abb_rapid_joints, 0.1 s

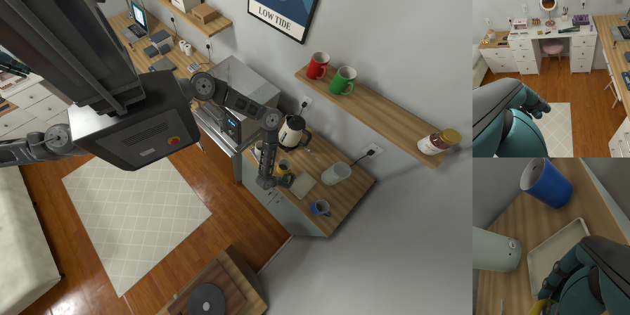R joints -45 51 -82 75 -14 -79 -26, -353 -567 971, 33 -91 -24, -80 -14 -59, 1, tips 11 37 123, 24 50 124, 6 57 126, -10 43 56. L joints 113 81 -62 128 -78 105 -88, 364 297 1565, 5 -44 -90, -81 -54 22, 96, tips 15 12 123, 21 -106 124, 4 -106 125, -13 -107 122. Torso joints 701. Base. Camera -496 -136 2000, 37 -16 -92, -47 -88 -3
T_ROB_R: MoveAbsJ [-45.5,50.9,-82.4,74.7,-14.3,-78.8,-26.3], vmax, fine, tool0;
T_ROB_R: g_MoveTo 1.5;
T_ROB_R: Set_thumb [11.1,37.2,122.7];
T_ROB_R: Set_index [23.6,50.4,123.9];
T_ROB_R: Set_middle [6.2,57.0,125.9];
T_ROB_R: Set_ring [-10.4,42.9,55.6];
T_ROB_L: MoveAbsJ [113.0,81.2,-61.6,127.6,-77.7,105.2,-87.7], vmax, fine, tool0;
T_ROB_L: g_MoveTo 96.0;
T_ROB_L: Set_thumb [15.1,12.0,123.1];
T_ROB_L: Set_index [21.1,-105.7,124.2];
T_ROB_L: Set_middle [4.0,-106.2,125.3];
T_ROB_L: Set_ring [-12.6,-106.9,121.5];
Set_torso [700.8];
Set_base [0.0,0.0,0.0];

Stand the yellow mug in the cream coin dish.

T_ROB_R: MoveAbsJ [-46.0,53.2,-80.1,77.7,-9.2,-74.2,-24.7], vmax, fine, tool0;
T_ROB_R: g_MoveTo 0.3;
T_ROB_R: Set_thumb [28.9,74.3,100.6];
T_ROB_R: Set_index [19.4,35.9,116.1];
T_ROB_R: Set_middle [4.2,30.0,107.9];
T_ROB_R: Set_ring [-10.4,43.0,55.5];
Set_base [-0.2,-0.1,0.0];
